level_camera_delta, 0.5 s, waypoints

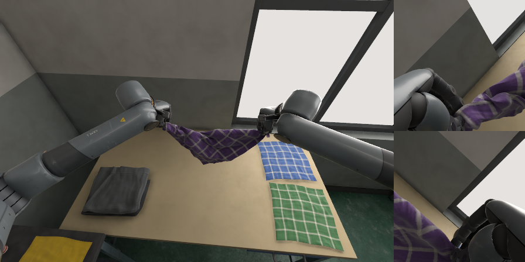R 244 471 456, 0 100 -1, -1 1 100, 0, tips 17 41 122, 24 56 124, 6 58 125, -13 51 121. L -125 471 490, -1 100 0, -29 0 -96, 0, tips 15 -44 121, 24 -57 124, 6 -56 124, -13 -51 121. Base. Head 5 45. Camera 1661, 0 72 70, 100 0 0

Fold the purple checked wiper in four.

R500481500t503522490i499485493m500490496r500501500 L500481500500500500500t505481490i499515494m500507496r500499500 B500500500 E501500
